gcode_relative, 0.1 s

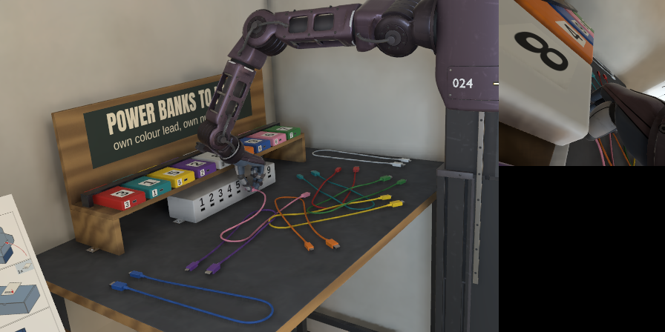R 78 -562 874, -10 1 -100, -97 22 10, 7, tips 13 30 103, 18 52 106, 5 47 104, -8 36 47, -18 35 43. Base. Camera 1119 243 1322, -76 -59 -29, -59 80 -9

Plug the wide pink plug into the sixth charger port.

G91 G1 X0.7 Y-1.0 Z-0.4 A0.2 B-0.5 C-0.2 S0.0
M100 (thumb) -1.6 0.5 0.3
